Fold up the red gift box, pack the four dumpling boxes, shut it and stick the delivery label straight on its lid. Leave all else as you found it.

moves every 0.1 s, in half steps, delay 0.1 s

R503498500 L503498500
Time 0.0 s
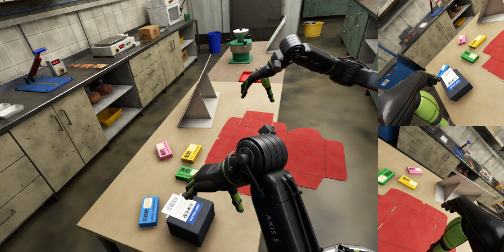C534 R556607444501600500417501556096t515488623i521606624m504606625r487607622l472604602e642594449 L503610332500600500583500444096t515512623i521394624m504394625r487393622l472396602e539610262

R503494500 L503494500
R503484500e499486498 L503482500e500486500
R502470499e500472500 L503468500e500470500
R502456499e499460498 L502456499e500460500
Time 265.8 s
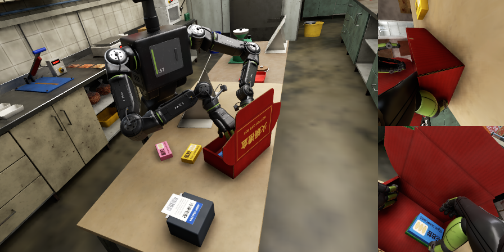C534 R522637422502600502570500429075t515502625i521592626m504592625r487592622l473593608e431608417 L562659447559566453571487569005t516463624i522444625m504444624r487446621l472445609e572593551

R417504526521478484500l499503499 Lt500504500i500496500m500496500r500496500l500495500
R419504526522480486500r500501500 L498486501t500509499i500490499m500491500r500490500l500487500
R419504526522480486500l499503499 L500476500t499518499i500484499m500486501r500481500l500480500
R419506526522480486500 L500458500t499516500i500485500m500486501l500484500
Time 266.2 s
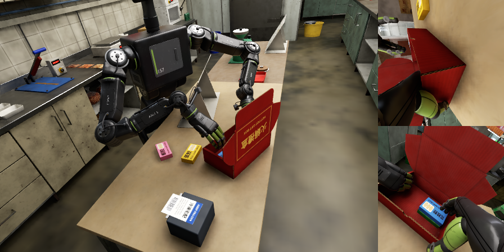C534 R504639428512597519580502440083t515498624i521596626m504596625r487596622l473595607e405610416 L561657447559565452571487569014t516468624i522439625m504440624r487441622l472440609e572592552

R421508525522480486500 L498442501t499509500l500489500
R421512525522478486500e391448513 L498432501t500502501i499497501r500496500
R427514523520480487500 L500432503501498502500
R455508514514490492500 L506448511504492512500t500499500
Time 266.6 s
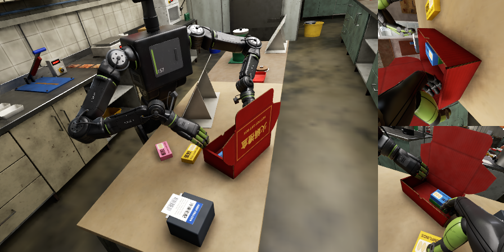C534 R489640433518592534588501452083t515497624i521596626m504596625r487596622l472597606e381602419 L562648447559565452571487569042t515483624i522425625m504426625r487426622l472423609e575586553

R485502507 L513468523507484522500t500499500
L516478528509482528500m500499501
R501498502500498500500 L518480527509480528500
L518478527509480528500
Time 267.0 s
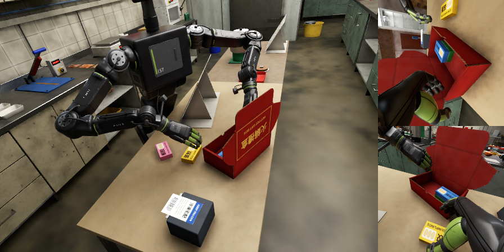C534 R482642436520588543591500458083t515497624i521596626m504596625r487596622l472597606e373597420 L563638451553575461565493575042t515482624i521425626m504425625r487425622l472422610e576579556

L516478528509480528500
L516478528509480528500
L515478526509480528500
L516478528507480530500
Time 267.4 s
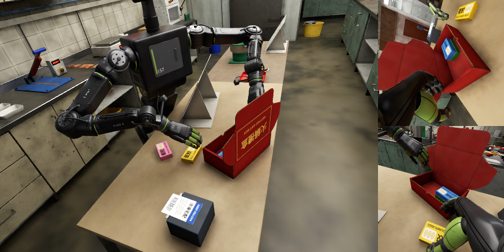C534 R482642436519588543591500459083t515497624i521596626m504596625r487596622l472597606e373597420 L567634457541587473554501584042t515482624i521425626m504425626r487425622l472422610e576574561

L516478528507480530500
L516478528509482528500
L516480528509482528500
L515480526509480528500
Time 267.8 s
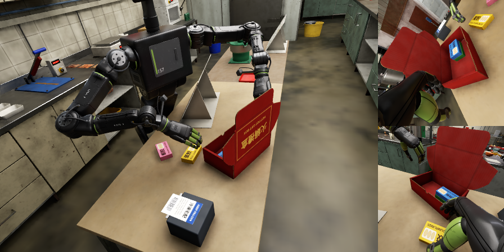C534 R482642436519588543591500459083t515497624i521596626m504596625r487596622l472597606e373597420 L569631463526595482542506591042t515482624i521425626m504425626r487425622l472422610e576570566

L516480528509480528500
L516480528509480528500
L519480528509480528500
L516480528509482528500
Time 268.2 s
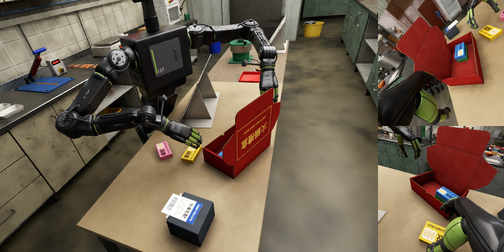C534 R482642436519588543591500459083t515497624i521596626m504596625r487596622l472597606e373597420 L573626470504600492524507597042t515482624i521425626m504425626r487425622l472422610e575568570

L516480528509482528500
L516480528509480528500
L516480528508480527500
L516480528508480527500
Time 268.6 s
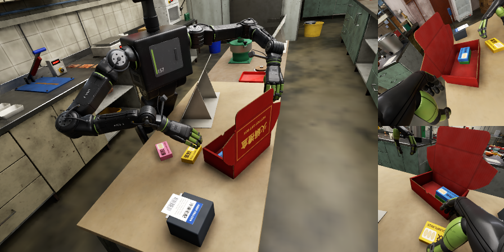C534 R482642436519588543591500459083t515497624i521596626m504596625r487596622l472597606e373597420 L576623476483599497509505599042t515482624i521425626m504425626r487425622l472422610e574567574

L515482526508482527500
L509488518506488518500
L502496506502496506500
hold
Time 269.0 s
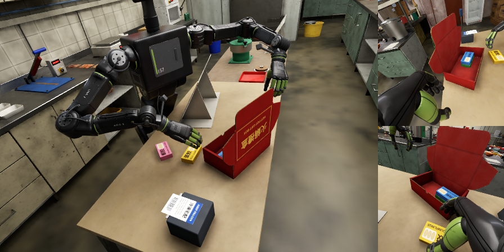C534 R482642436519588543591500459083t515497624i521596626m504596625r487596622l472597606e373597420 L579619481466594498496500600042t515482624i521425626m504425626r487425622l472422610e573566576

L497498500
R498504501t500506500i500496500m500494500r500494500l500495502
R501532502t500512500i500490500m500488500r500488500l500489503
R503562500500498500500i500490500m500488500r500488500
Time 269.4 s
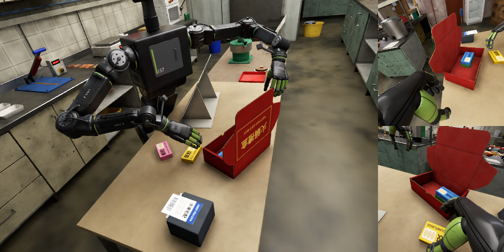C534 R482642436519588543591500459083t515498624i521596626m504596625r487596622l472597606e374597420 L579619481466594498496500600042t515482624i521425626m504425626r487425622l472422610e573567576

R502572499t500511500i500490500m500488500r500488500l500492501
R500566500t500509500i500490500m500495500r500495500l500495500
R498550501t500503500i500497500m500495500r500495500l500495500
R498536501t500503500i500495500r500497500l500496500
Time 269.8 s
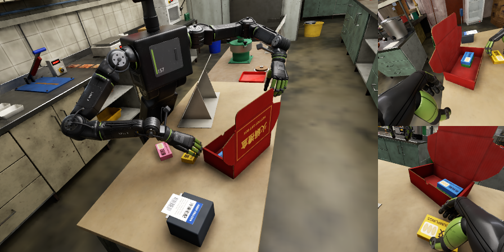C534 R483656436519588543591500460053t515512625i521582626m504580625r487581622l473584609e375603422 L579619481466594499496500600042t515482624i521425626m504425626r487425622l472422610e573567576

R497522500t499500500i500499500m500499500
R495520504t497508499i500495499m500499499
Rt497516498i500492498m500496499
Rt497522497i499489498m500494499
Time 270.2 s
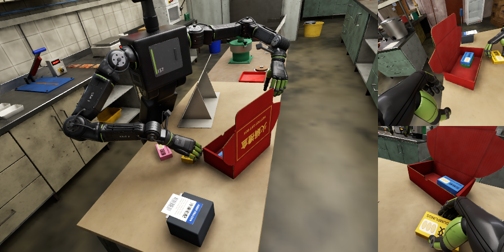C534 R483659435519588544591501460050t520513624i521578626m504578625r487578622l473580609e376604423 L578619481466594498496500600042t515482624i521425626m504425626r487425622l472422610e573567576

Rt497519498i499492499m500495499r500495500l500495500
Rt496516498m500495499r500493500l500494500
Rt495512499i500497500m501496499r500498500
Rt495508500i500499501m501497500r500498499l500499500
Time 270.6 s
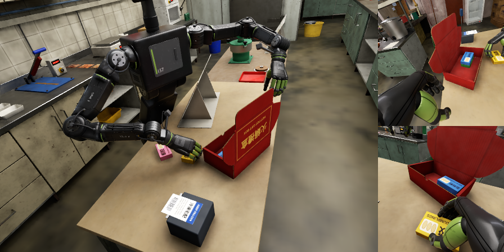C534 R483659435519588544592500460044t521516624i521573625m503577625r487577622l473577609e376604423 L578619481466594498496500600042t515482624i521425626m504425626r487425622l472422610e573567576

Rt495506500i500501501m501498500
Rt495504500i500502500
Rt495503500i500503500m500499500r500499500
Rt495502500i500504500
hold
Rt495501501
R496516505t496501501m500499500r501500500
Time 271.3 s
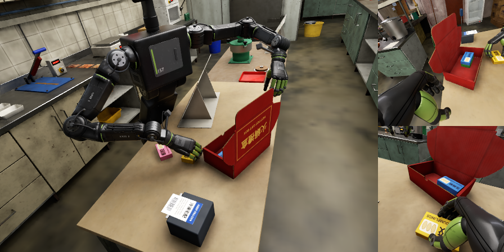C534 R483659435519588544592500460045t521515624i521574625m504577625r487576622l473576609e376604423 L579619481466594498496500600042t515482624i521425626m504425626r487425622l472422610e573567576

R496510505t499500500i500499500m500499500r501500500
R496504505t500499500i500499500m500501500r500501500l500501500
R496500505t500496500i500502500m500503500r499503500l500503500
R496498505t500494500i500504500m500506500r499506500l500506500
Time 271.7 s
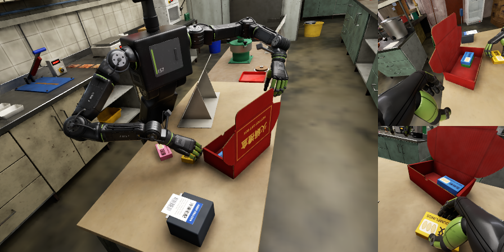C534 R483659435518588544592501460046t521515624i521575625m504577626r488577622l473576609e376604423 L579619481466594498496500600042t515482624i521425626m504425626r487425622l472422610e573567576

R497498502t497485500i500515500m500513500r500514500l500513500
Rt494483500
R497504500t493486500
R499508498t496499500m500504499l500504499
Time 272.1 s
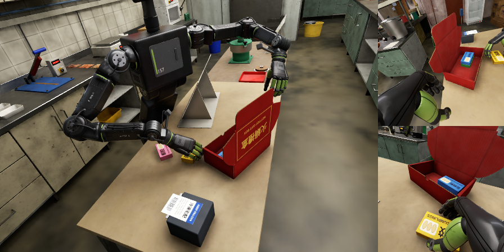C534 R483659436519588543591501460070t519503624i521587625m504588626r487589622l472589609e376604423 L579619481466594498496500600042t515482624i521425626m504425626r487425622l472422610e573567576

R500512500t499504500i500501500
R498510501
Rt500503500
hold
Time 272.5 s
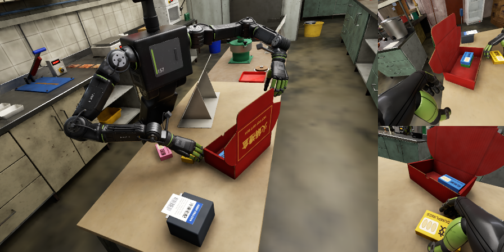C534 R483661436519588543591500459074t515502624i521590625m504592625r488591621l473591608e376605424 L579619481466594498496500600042t515482624i521425626m504425626r487425622l472422610e573567576

R498502501
Rm500499500
Rt500507500i500492500m500494500r499494500l500494501
Rt500513500i500487500m500488500r499488500l500488501
Rt500513500i500493500m500488500r499488500
Rt500499500i500494500m500495500r500494500
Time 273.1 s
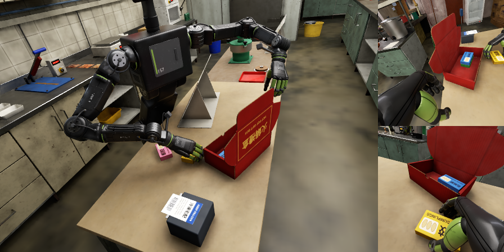C534 R483661436520588542591499459062t515508624i521583625m504586625r488588621l473585610e376605424 L579619481466594498496500600042t515482624i521425626m504425626r487425622l472422610e573567576

Ri499500500r500495500l499500499
Rt500507500i499496500m500499500r500494501l499499500
Rt501517499i500493500m500497500
Rt501523497i500489499m500495499r499495500l500499500
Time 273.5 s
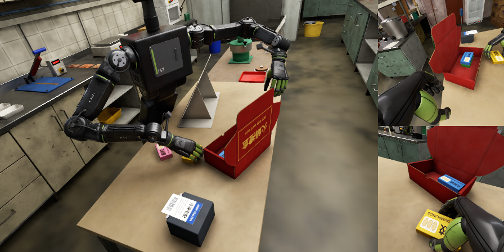C534 R483661436520588543591499459057t515509624i521581625m504581625r488581621l472579609e376605424 L579619481466594499496500600042t515482624i521425626m504425626r487425622l472422610e573567576

Ri500488499r499497499
Rt501521497i500486498m500493499
hold
hold
Rr500497500
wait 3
R496494501
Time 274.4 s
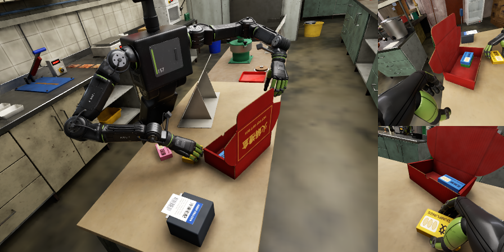C534 R483661436520588543591499459053t515512624i521580625m504580625r488580621l472579609e376605424 L579619481466594498496500600042t515482624i521425626m504425626r487425622l472422610e573567576

R494486502
R498468501
R498450501
R498428501
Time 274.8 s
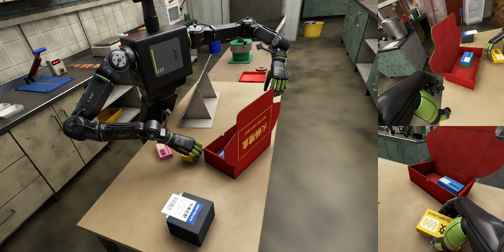C534 R483657436519588543591500459053t515512624i521580625m504580625r488579621l472579609e375604423 L579619481466594499496500600042t515482624i521425626m504425626r487425622l472422610e573567576

R501412502
R514408502500502500500
R531416504500504500500
R563442507500510500500
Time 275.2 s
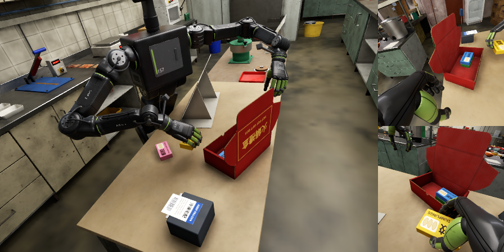C534 R484641436519588543591500459053t515512624i521580625m504580625r488579621l472579609e376599420 L579619481466594498496500600042t515482624i521425626m504425626r487425622l472422610e573567576

R590470509500518500500
R603488509502522499500e614552494
R603494509499520498500
R601496511499520498500
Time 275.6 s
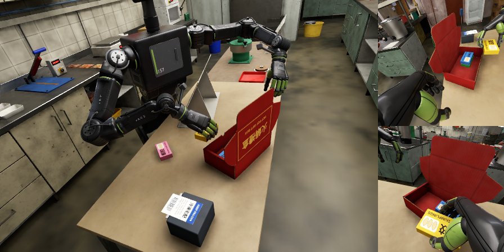C534 R505633437525588540585501447053t515512624i521580625m504580625r488579621l472579609e395608417 L579619481466594499496500600042t515482624i521425626m504425626r487425622l472422610e573567576

R601496511500520500500
R603496509500520500500
R603496509499520498500
R603496509499520498500
